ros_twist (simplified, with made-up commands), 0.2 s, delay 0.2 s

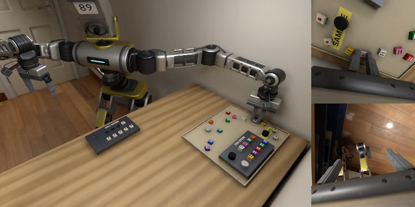R 306 -175 138, 0 0 -100, 0 -100 0, 110. L 55 739 26, 0 0 -100, -33 -94 0, 16. Base. Camera 775 509 563, -76 -26 -59, -32 95 0

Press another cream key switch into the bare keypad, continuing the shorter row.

right_twist: {linear: {x: 0.000, y: 0.000, z: 0.000}, angular: {x: 0.00, y: 0.00, z: 0.00}}
right_gripper: {position: 0.110}
left_twist: {linear: {x: 0.000, y: 0.000, z: 0.000}, angular: {x: -0.01, y: 0.01, z: 0.00}}
left_gripper: {position: 0.008}
cmd_vel: {linear: {x: 0.000, y: 0.000}, angular: {z: 0.00}}
